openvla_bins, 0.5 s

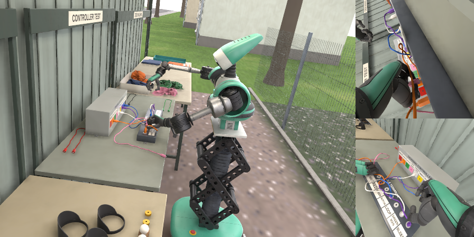R -183 -203 2131, 1 99 12, -88 7 -48, 16, tips 17 25 107, 17 68 108, 6 44 75, -10 41 66, -21 39 60. L -216 53 1874, -94 29 -20, 31 43 -85, 2, tips 17 -34 107, 18 -56 109, 6 -45 62, -10 -43 56, -23 -42 50. Base. Camera 1646, 13 -92 -36

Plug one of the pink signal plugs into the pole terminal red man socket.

128 128 128 128 128 128 42 128 128 128 128 128 128 128 128 128 128 128 128 128 128 128 130 134 130 127 128 129 0 128 129 129 128 127 129 128 128 129 128 128 128 128 128 128 128 128 128
